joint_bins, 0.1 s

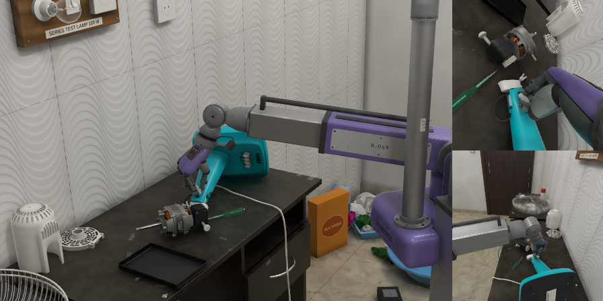R joints -63 96 181 11 -73 -51, 348 655 68, 25 -15 -96, -31 92 -23, 7, tips 16 36 121, 24 59 122, 7 56 123, -8 28 67, -17 30 58. Torso joints 468. Camera -1460 875 898, 92 -16 -37, -19 -98 -5

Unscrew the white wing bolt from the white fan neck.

129 128 139 135 111 92 0 128 128 128 128 128 128 128 128 128 128 128 128 128 128 128 128
